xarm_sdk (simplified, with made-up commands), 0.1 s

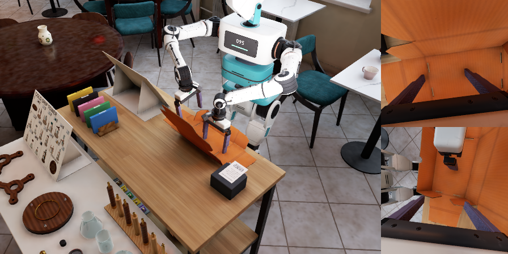R 475 -55 906, -17 3 -99, 98 -10 -17, 127. L 506 131 816, 8 -1 -100, -12 -99 0, 128. Base. Camera 1512 819 1943, -59 -49 -64, -65 76 1
right.set_servo_cartesian([474.8, -54.8, 906.0, -170.1, -0.5, 84.0])
right.set_gripper_position(846)
left.set_servo_cartesian([505.7, 131.4, 815.7, -179.8, -4.6, -7.2])
left.set_gripper_position(848)
base.move(0.0, 0.0, 0.0)

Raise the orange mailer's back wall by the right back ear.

right.set_servo_cartesian([463.3, -55.2, 886.0, -170.5, -0.1, 84.0])
right.set_gripper_position(750)
left.set_servo_cartesian([504.8, 134.7, 803.6, -177.5, -4.2, -7.0])
left.set_gripper_position(850)
base.move(0.1, 0.0, 0.0)
